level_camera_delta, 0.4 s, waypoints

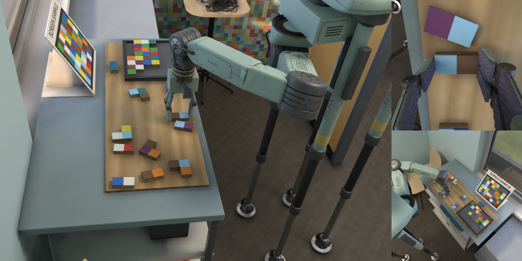R 24 843 1028, 0 100 0, -98 0 -19, 56. Base. Camera 879, 6 66 75, 100 -9 0

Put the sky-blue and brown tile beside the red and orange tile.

R500490500500501500490 B500500500
